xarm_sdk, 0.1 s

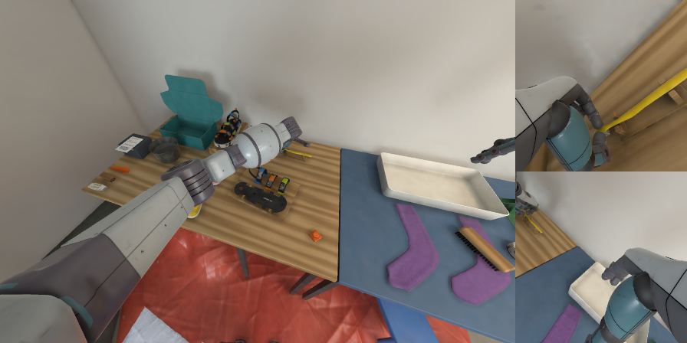R 491 -591 330, 0 0 -100, 100 0 0, 119, tips 21 -14 152, 30 130 154, 6 130 155. L 926 -91 26, 10 25 -96, -97 24 -3, 0, tips 24 -44 133, 27 -71 135, 8 -55 92. Base. Head 3 49. Camera 195 4 657, 66 3 -75, 5 -100 0
right.set_servo_cartesian([490.6, -591.1, 330.0, 179.9, 0.1, 90.1])
right.set_gripper_position(850)
right.move_thumb(21.3, -13.6, 151.9)
right.move_index(29.9, 129.6, 153.6)
right.move_middle(5.7, 130.3, 154.5)
left.set_servo_cartesian([926.4, -90.7, 25.6, -178.0, 15.6, -103.6])
left.set_gripper_position(0)
left.move_thumb(24.1, -43.7, 133.1)
left.move_index(27.2, -71.2, 135.2)
left.move_middle(8.3, -54.6, 91.6)
base.move(0.0, 0.0, 0.0)
head.move(2.8, 48.6)

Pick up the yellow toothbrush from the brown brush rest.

right.move_thumb(21.2, -13.5, 151.9)
left.set_servo_cartesian([926.4, -90.6, 25.6, -178.0, 15.6, -103.6])
left.set_gripper_position(4)
left.move_thumb(25.0, -51.6, 128.8)
left.move_index(28.1, -63.7, 130.7)
left.move_middle(8.3, -54.6, 87.6)
